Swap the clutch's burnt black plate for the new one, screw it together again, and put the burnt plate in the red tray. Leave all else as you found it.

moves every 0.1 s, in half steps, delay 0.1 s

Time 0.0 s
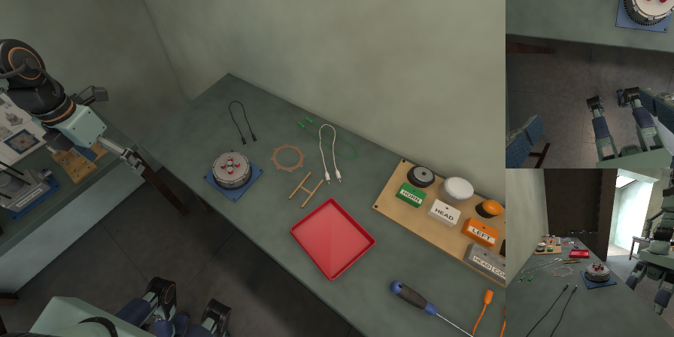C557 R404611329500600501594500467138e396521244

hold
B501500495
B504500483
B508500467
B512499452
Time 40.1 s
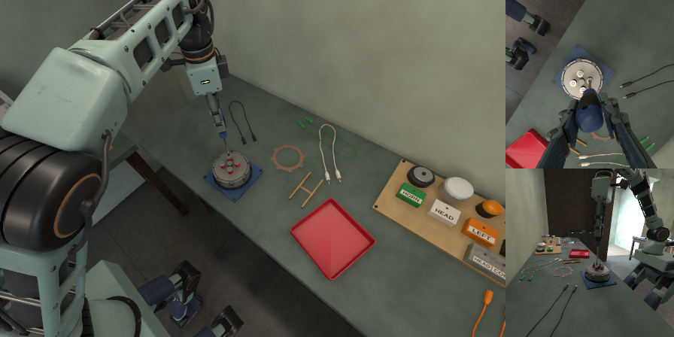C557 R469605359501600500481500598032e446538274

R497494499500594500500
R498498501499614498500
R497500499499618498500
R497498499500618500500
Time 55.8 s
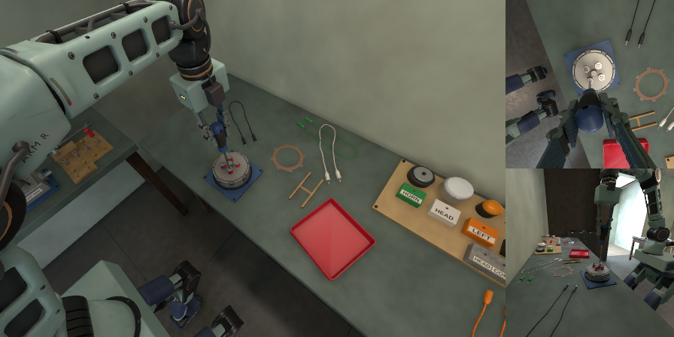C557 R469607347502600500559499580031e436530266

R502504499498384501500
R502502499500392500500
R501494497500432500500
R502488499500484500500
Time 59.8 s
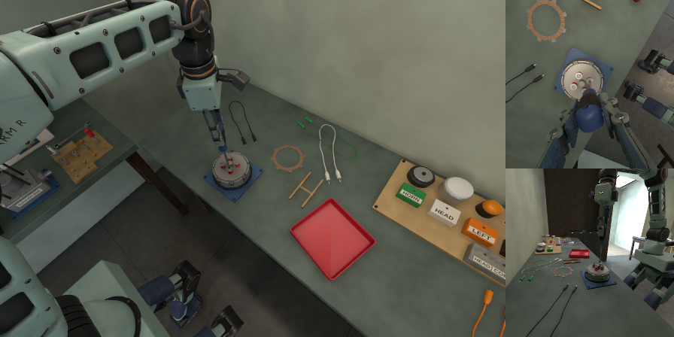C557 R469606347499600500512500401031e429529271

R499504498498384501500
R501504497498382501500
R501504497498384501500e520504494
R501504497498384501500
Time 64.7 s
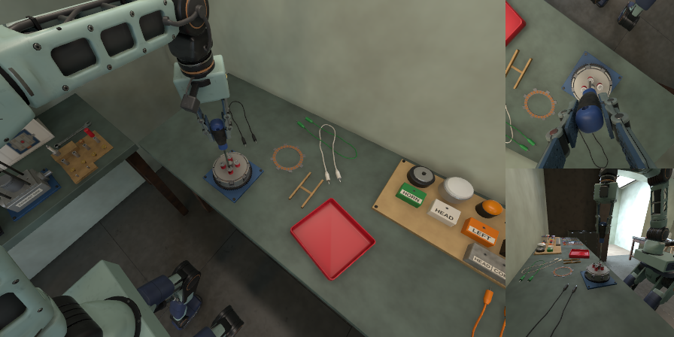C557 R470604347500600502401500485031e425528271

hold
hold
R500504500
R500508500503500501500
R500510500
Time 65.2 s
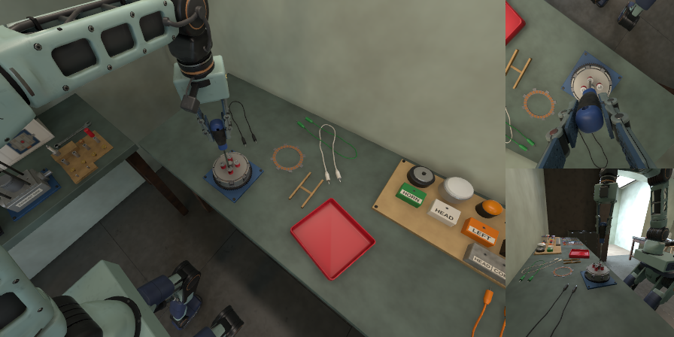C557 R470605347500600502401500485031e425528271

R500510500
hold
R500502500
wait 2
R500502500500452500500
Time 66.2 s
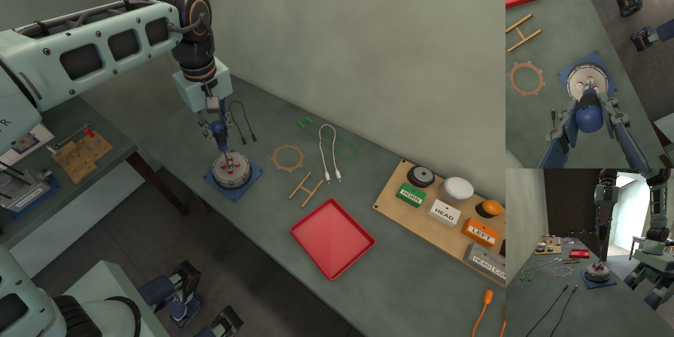C557 R469606347499600502425500434031e426528271

R500504500500386500500
R500504500500384500500
R500504500498384501500
R500504500498384501500
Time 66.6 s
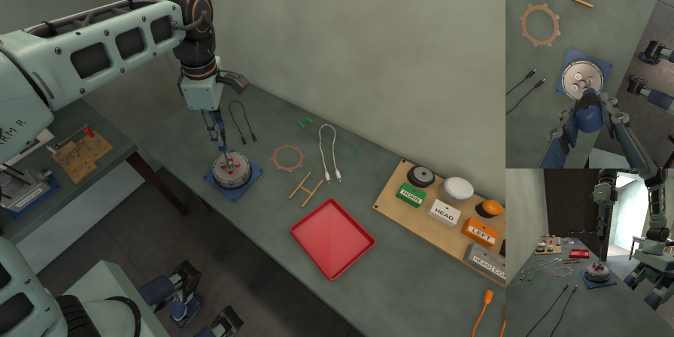C557 R469606347498600500501500400031e429529271

R499504498501386502500
R501504497501382502500
R501504497500384500500e519504492
R499504498500386500500
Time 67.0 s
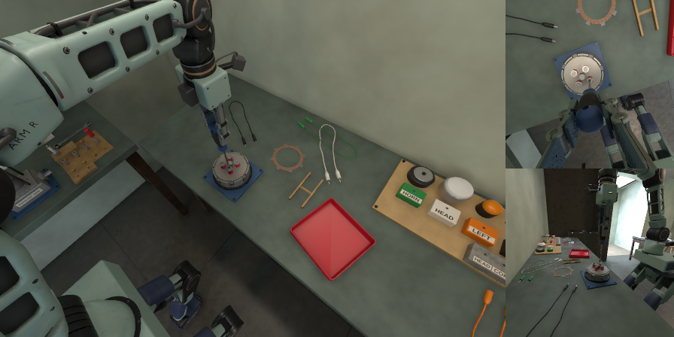C557 R469606347498600499577500436031e432530270

R501504497500386500500
R501504497500384500500
R502504499498384501500
R503504498498386501500
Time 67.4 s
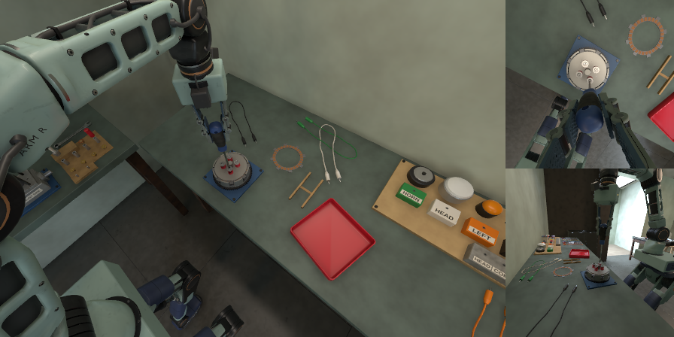C557 R469606347501600498598500518031e434530268

R503502498500386500500
R502502496500384500500
R503502498500386500500
R503502498500384500500
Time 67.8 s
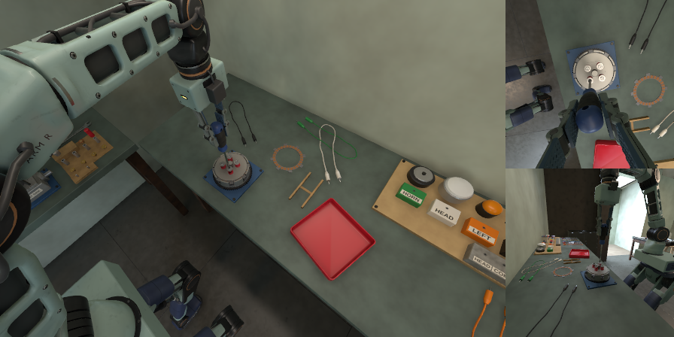C557 R469606347502600499559500581031e437530266

R502502499500394500500
R502494499500434500500
R502488499500484500500
R500486500499546498500
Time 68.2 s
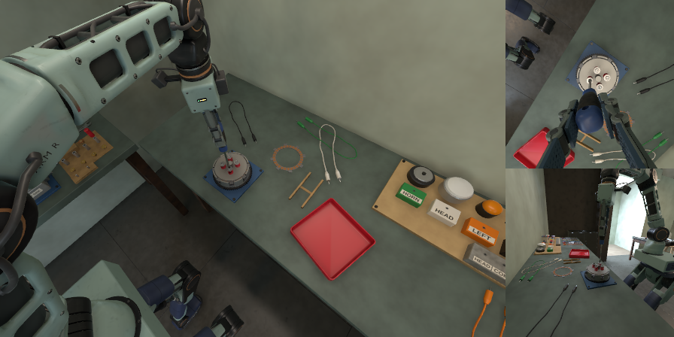C557 R469606347502600501481500598031e439530263

R497494502499594498500
R497498502499614498500
R498500501500620500500e494500512
R498500501500618500500
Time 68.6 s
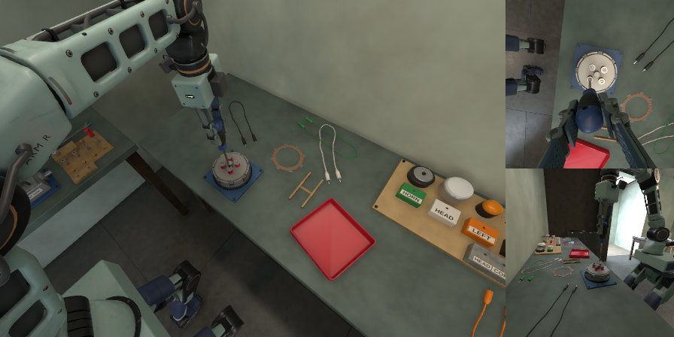C557 R469604347503600499537500593031e436530266

R500500500500620500500
R499498503500618500500
R501498502497618499500
R501500502498620501500
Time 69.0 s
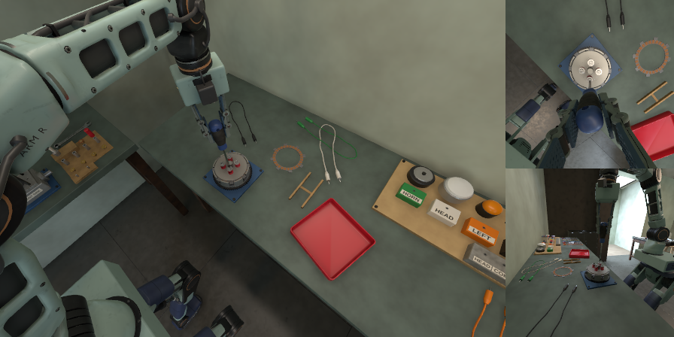C557 R469604347501600498596500529031e435530268

R501500502500620500500
R500498500499618498500
R498498501499620498500
R501500502499620498500
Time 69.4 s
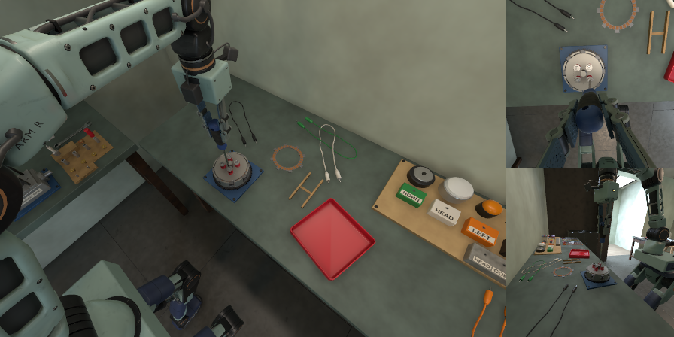C557 R469604347498600498589500453031e432530270

R503498501500616500500
R503498501500618500500
R500500500499620498500
R500500500499620498500
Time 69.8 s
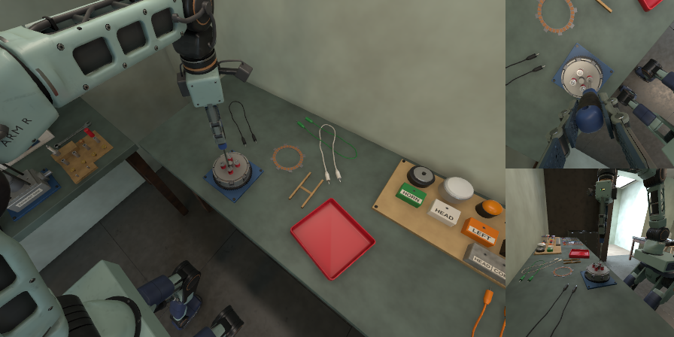C557 R470604347497600500507500400031e430529271

R502498499499618498500
R501498497500618500500
R501500497500616500500e491496494
R499500498499600498500
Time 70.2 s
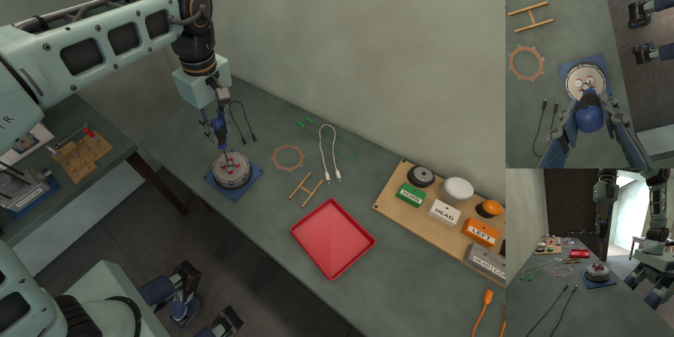C557 R470604347498600502426500432031e426528271

R500502500499578498500
R498508501500546500500
R502516499
hold
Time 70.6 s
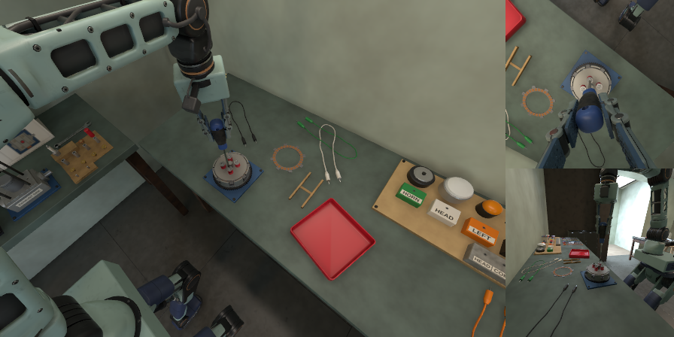C557 R469605347500600502401500484031e425528271

R500504500
hold
hold
R500502500500452500500
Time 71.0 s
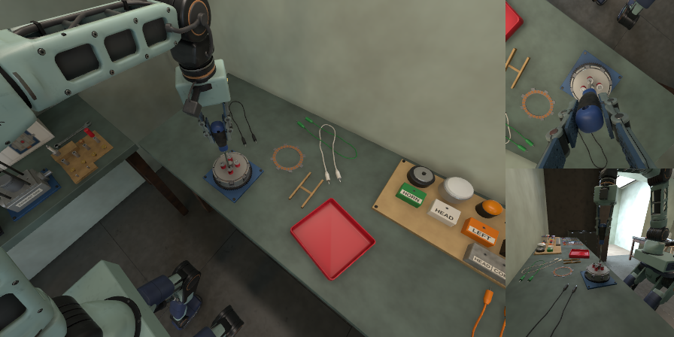C557 R470606347499600503401500484031e425528271

R499504503500404500500
R501504502500386500500
R500504500501384502500
R500504500501384502500
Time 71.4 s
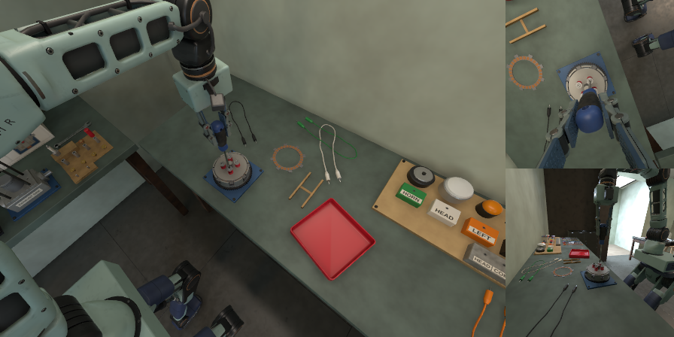C557 R469606347498600502433500426031e427529271

R498504501500386500500
R498504501500384500500
R500504500501382502500
R500504500499384503500
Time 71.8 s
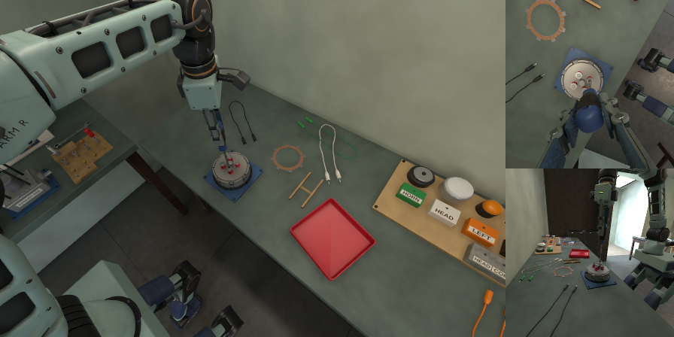C557 R469606347498600500512500401031e429529271

R499504498500386500500
R499504498500384500500
R501504497500384500500e519504492
R501504497498384501500
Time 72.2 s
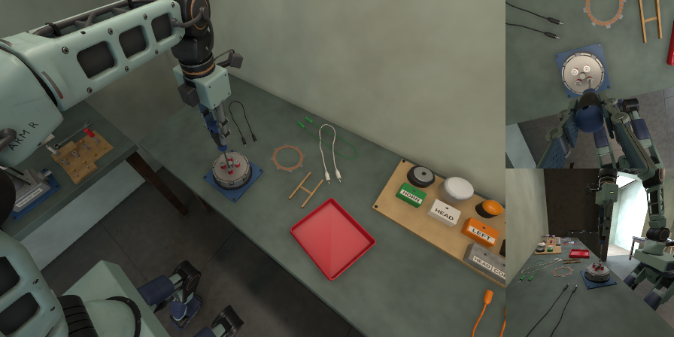C557 R469606347499600499577500436031e431530270

R501502497498382501500
R501502497500384500500
R502502496500386500500
R502502496500386500500
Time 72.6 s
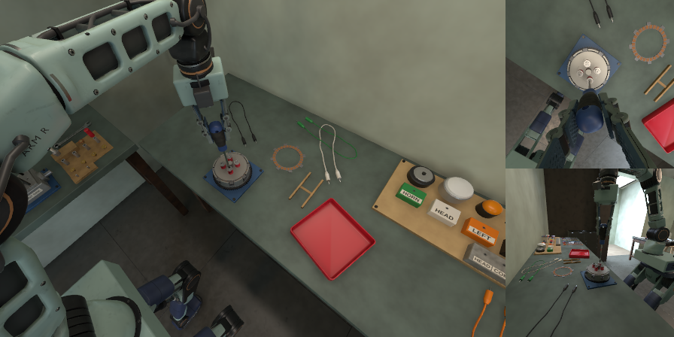C557 R469606347501600498596500529031e435530268

R503502498500386500500
R502502499499386498500
R502502499499384498500
R502502499500384500500
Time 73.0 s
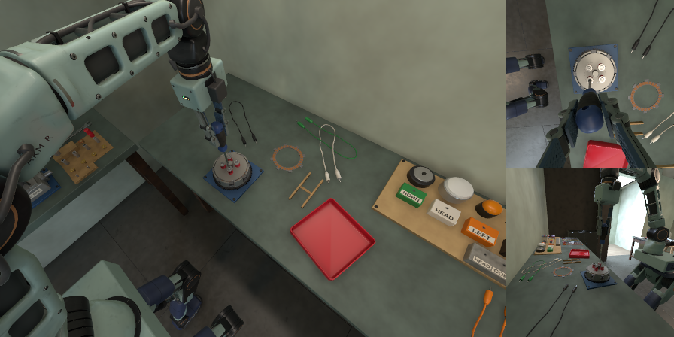C557 R469606347502600499541500591031e437530266

R503500498500390500500
R502494499500434500500
R500486500499486498500
R500486500499546498500
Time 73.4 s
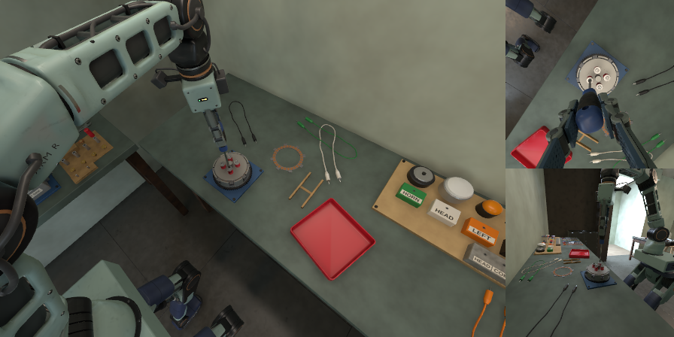C557 R469605346502600501481500598031e439531263

R498494501500594500500e492498510
R497500502500614500500
R498500501498618501500
R498498501498618501500
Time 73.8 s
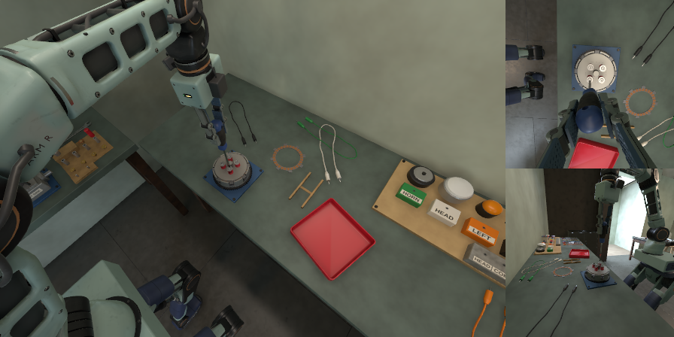C557 R469604347502600499547500588031e437530265

R500500500499620498500
R498500501499618498500
R499498503499618498500
R501498502500618500500
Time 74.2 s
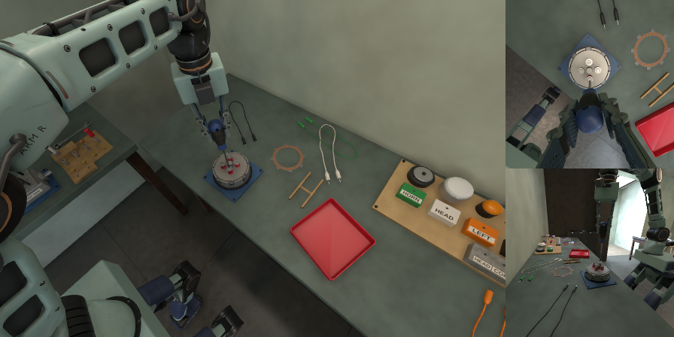C557 R469604347501600497598500518031e434530268

R501500502500618500500
R501500502500618500500
R501498502499618498500
R500498500499620498500
